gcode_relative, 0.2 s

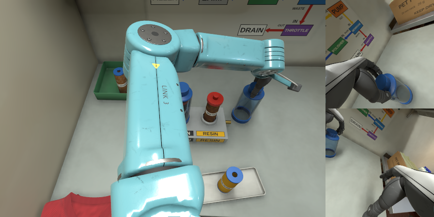R 460 -105 258, 0 0 -100, 100 0 0, 96, tips 15 -12 123, 21 106 124, 4 106 125. L 596 229 175, 0 0 -100, -100 0 0, 53, tips 15 -13 124, 21 -81 125, 4 -81 125. Base. Camera 71 256 671, 48 32 -82, 53 -85 -2

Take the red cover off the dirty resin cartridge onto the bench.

T2 G91 G1 X0.1 Y0.0 Z13.3 A0.0 B0.0 C0.0 S55.1
T2 M100 (thumb) -0.8 1.5 0.0
T2 M100 (index) -0.5 -1.9 0.0
T2 M100 (middle) 0.2 -0.9 0.1
